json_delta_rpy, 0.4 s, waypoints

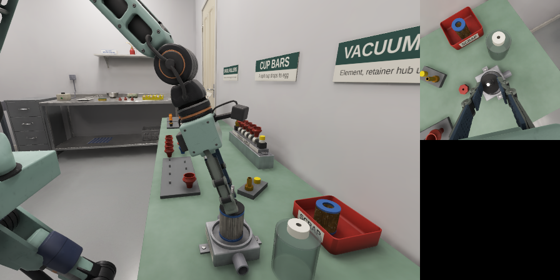R 575 -92 128, 35 -6 -94, -17 -98 0, 41. Camera 490 -461 366, 12 95 -29, 99 -12 0

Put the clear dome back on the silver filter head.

{"arm": {"position": {"x": -0.2, "y": -1.0, "z": 15.0}, "rotation": {"roll": 0.0, "pitch": 0.2, "yaw": 0.7}}}
